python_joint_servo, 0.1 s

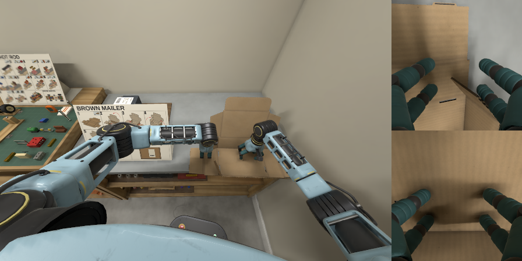R joints 36 25 -43 77 41 -91 -69, 508 -196 797, 0 0 -100, -16 99 0, 60, tips 19 -38 131, 19 38 131, -19 37 131, -19 -38 131. L joints 59 20 -86 90 45 -81 -97, 480 36 830, 28 4 -96, 95 16 28, 50, tips 18 33 131, 19 -33 131, -19 -33 131, -19 34 131. Torso joints 738. Base. Camera 123 16 1432, 61 12 -78, 20 -98 0
right.servo_j([0.625, 0.439, -0.751, 1.344, 0.712, -1.594, -1.203])
right.gripper.move(0.060)
right.move_thumb(0.019, -0.038, 0.131)
right.move_index(0.019, 0.038, 0.131)
right.move_middle(-0.019, 0.037, 0.131)
right.move_ring(-0.019, -0.038, 0.131)
left.servo_j([1.031, 0.348, -1.509, 1.578, 0.778, -1.406, -1.688])
left.gripper.move(0.050)
left.move_thumb(0.018, 0.033, 0.131)
left.move_index(0.019, -0.033, 0.131)
left.move_middle(-0.019, -0.033, 0.131)
left.move_ring(-0.019, 0.034, 0.131)
torso.move(0.738)
base.move(0.000, 0.000, 0.000)

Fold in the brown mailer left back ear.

right.servo_j([0.620, 0.430, -0.760, 1.317, 0.703, -1.567, -1.209])
right.gripper.move(0.061)
right.move_thumb(0.018, -0.036, 0.132)
right.move_index(0.019, 0.040, 0.132)
right.move_middle(-0.019, 0.039, 0.132)
right.move_ring(-0.019, -0.036, 0.132)
left.servo_j([1.022, 0.301, -1.501, 1.594, 0.806, -1.440, -1.647])
left.move_ring(-0.019, 0.032, 0.130)
torso.move(0.737)
